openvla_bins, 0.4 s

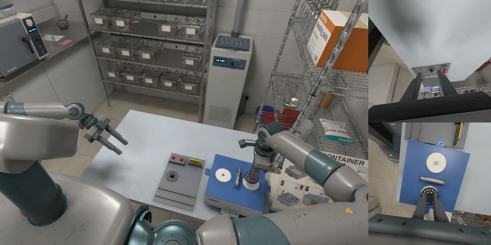R 293 229 892, -3 74 67, 25 -65 72, 20. L -294 117 981, 67 65 35, 25 -65 72, 50. Base. Camera 912, 2 -74 -68

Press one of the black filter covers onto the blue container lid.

128 138 137 128 128 128 25 128 128 128 128 128 128 100 128 128 128
